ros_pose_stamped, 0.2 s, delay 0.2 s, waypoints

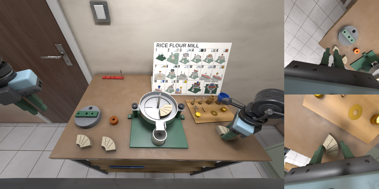R 372 -385 26, 0 0 -100, 72 -70 0, 54. L 375 339 201, 0 0 -100, 51 -86 0, 15. Base. Head 0 47. Camera 183 0 475, 68 0 -73, 0 -100 0
right_pose: {position: {x: 0.3722, y: -0.3851, z: 0.0260}, orientation: {x: 0.921, y: 0.390, z: 0.000, w: 0.001}}
right_gripper: {position: 0.0539}
left_pose: {position: {x: 0.3751, y: 0.3389, z: 0.2008}, orientation: {x: 0.964, y: 0.267, z: 0.001, w: 0.002}}
left_gripper: {position: 0.0150}
base: {forward: 0.0000, left: 0.0000, turn_left: 0.000}
head: {pan: 0.000, tilt: 0.819}

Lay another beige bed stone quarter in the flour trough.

right_pose: {position: {x: 0.3721, y: -0.3851, z: 0.0310}, orientation: {x: 0.920, y: 0.393, z: 0.001, w: -0.001}}
right_gripper: {position: 0.0345}
left_pose: {position: {x: 0.3756, y: 0.3391, z: 0.2013}, orientation: {x: 0.964, y: 0.267, z: 0.001, w: 0.002}}
base: {forward: 0.0001, left: 0.0000, turn_left: 0.000}
head: {pan: -0.001, tilt: 0.816}
